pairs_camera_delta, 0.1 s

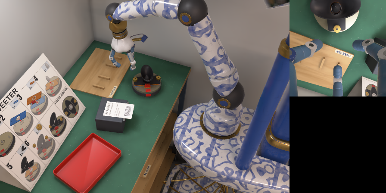R -74 -142 1442, 14 66 73, -44 71 -55, 59, tips 0 -38 147, 32 19 146, -32 19 147. Base. Camera 1946, 1 -67 -74

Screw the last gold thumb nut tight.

position x=-4 y=-16 z=-20 rotation rx=-0.7 ry=-4.9 rz=+4.5 grip=+1 thumb thumb_x=+0 thumb_y=+0 thumb_z=+0 index index_x=+1 index_y=+0 index_z=+0 middle middle_x=-1 middle_y=+0 middle_z=+0 | base forward=+0 left=+0 turn_left=+0.0
